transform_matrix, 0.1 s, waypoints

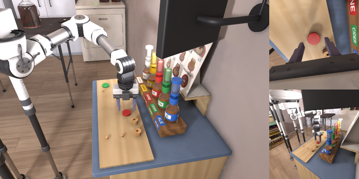R 660 26 49, 1 0 -100, 100 1 1, 59. Base. Camera 674 -652 606, 3 83 -56, 100 -3 1
matrix: -0.011 1.000 0.010 0.660 1.000 0.011 0.000 0.026 0.000 0.010 -1.000 0.049; gripper: 0.059
base: 0.000 0.000 0.000

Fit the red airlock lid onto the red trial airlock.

matrix: -0.011 1.000 0.010 0.662 1.000 0.011 0.000 0.033 0.000 0.010 -1.000 0.023
